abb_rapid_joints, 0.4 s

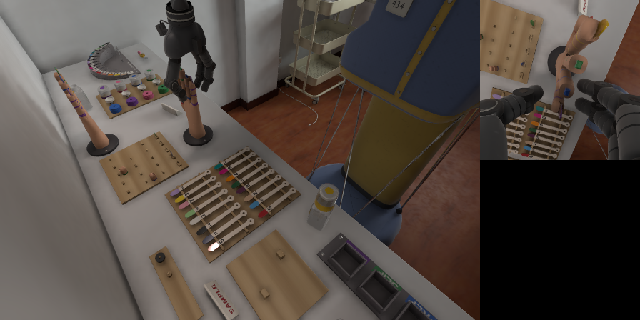R joints 131 39 -130 121 -69 17 -35, 662 -260 986, 3 -8 -100, -94 -34 0, 47, tips 0 -36 177, 15 34 178, -15 34 178. Torso joints 614. Base. Camera 853 332 1365, -32 -58 -75, -85 53 -5
MoveAbsJ [130.9,39.2,-129.7,121.3,-68.9,17.1,-35.4], vmax, fine, tool0;
g_MoveTo 47.1;
Set_thumb [0.0,-35.8,177.0];
Set_index [15.2,33.8,178.2];
Set_middle [-15.2,33.8,177.9];
Set_torso [614.2];
Set_base [0.0,0.0,0.0];

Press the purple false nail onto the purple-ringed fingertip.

MoveAbsJ [127.7,39.2,-130.7,121.8,-67.0,13.3,-34.5], vmax, fine, tool0;
g_MoveTo 47.2;
Set_thumb [0.0,-35.8,176.9];
Set_index [15.2,33.0,178.2];
Set_middle [-15.2,34.4,177.8];
